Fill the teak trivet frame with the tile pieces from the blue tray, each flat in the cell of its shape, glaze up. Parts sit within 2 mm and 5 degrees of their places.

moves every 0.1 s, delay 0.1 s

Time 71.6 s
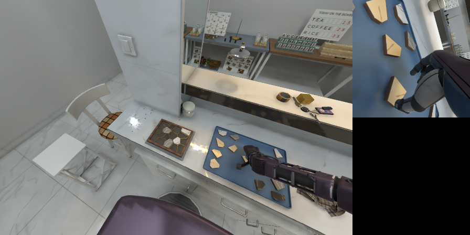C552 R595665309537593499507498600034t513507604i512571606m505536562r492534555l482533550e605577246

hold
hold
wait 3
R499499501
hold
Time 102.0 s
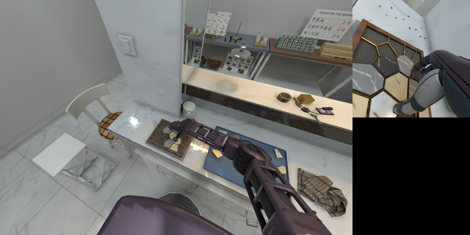C552 R494661344500600502437498578043t512501605i512577605m505537557r491535550l482534545e556598281

R549497490502525497500l501499503
R556498487502528496500r500500502
R560500483501530495500e530509472
R560500481500531495500l500500501e527507473
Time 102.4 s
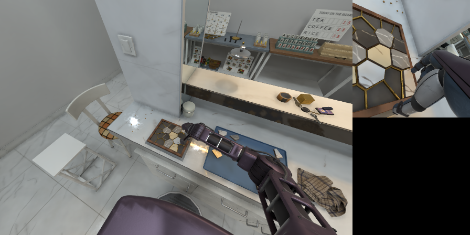C552 R514658340505600504468498595044t512501605i513577605m505537562r491535553l482532548e569602272

R558500479500531495500r500499501e523506474
R557501477500531495500l500500501e520505475
R556501475499531495500
R552501475498530495500r500499501e517498482
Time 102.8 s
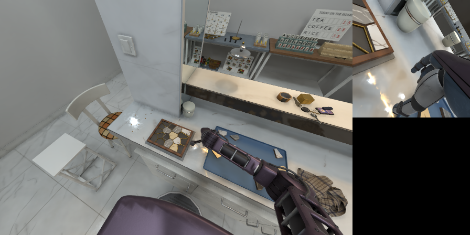C552 R539658332512599501512498599044t512501605i513577605m505537562r491535555l482532549e579604261

R541501478498524496500e523473503
R531500482498518497500e524453521
R527500484498516497500e519448526
R527501483497516497500e512455522
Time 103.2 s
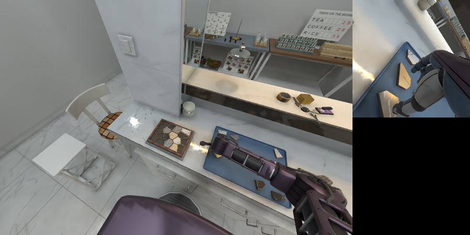C552 R557658323516599495545497589044t512501605i513577605m505537562r491534556l482532550e588596260

R534500477497520497500e508457519
R544499470496526497500e508456515
R550499464496530497500e508462508
R550499461495532497500e509471500
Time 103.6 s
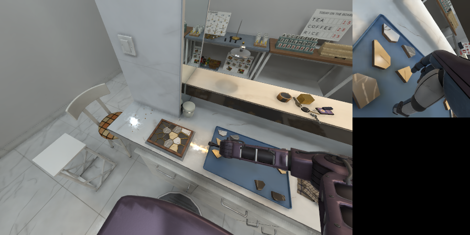C552 R572659313516598488569498573044t512501605i513577605m505537562r491534556l482532550e593577267

R548499458495532497500e511479493
R547500456494532497500e512484489
R545500455494531498500e515488482
R544499454494531499500e517494475
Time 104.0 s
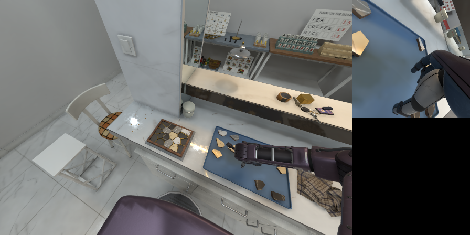C552 R589659298512597477591498541044t512501605i513577605m505537562r491534556l482532550e597568264

R543502452494532499500e517499471
R540506452495531499500e514503472
R534511456496527500500e510506477
R527513463496522500500
